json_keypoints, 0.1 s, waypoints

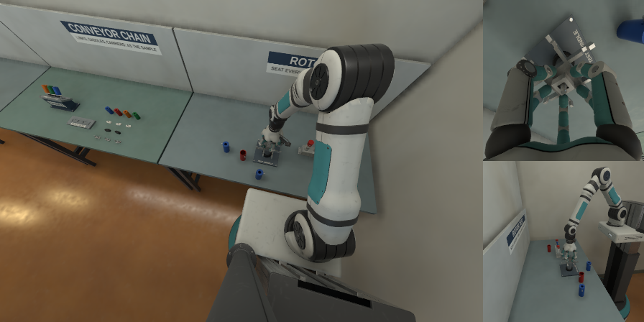R 501 161 940, 0 0 -100, -2 100 0, 48, tips 0 -32 146, 30 -10 146, 19 26 146, -18 25 146, -29 -9 146. Base. Camera 2 203 1723, 41 10 -90, 24 -97 0
{"arm": {"points": [500.7, 160.7, 1060.4, 501.2, 126.8, 940.4, 499.9, 194.7, 940.4], "thumb": [0.0, -32.1, 146.3], "index": [29.6, -9.9, 146.2], "middle": [19.1, 26.0, 146.0], "ring": [-18.5, 25.5, 146.0], "little": [-29.1, -9.5, 146.1]}, "base": [0.0, 0.0, 0.000]}

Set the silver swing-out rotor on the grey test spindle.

{"arm": {"points": [500.1, 160.8, 1059.9, 500.5, 126.0, 939.9, 499.2, 195.8, 939.9], "thumb": [0.0, -33.2, 146.3], "index": [31.8, -10.6, 146.4], "middle": [19.1, 26.4, 145.9], "ring": [-19.9, 27.0, 146.0], "little": [-30.9, -9.9, 146.2]}, "base": [-0.3, 0.2, 0.001]}
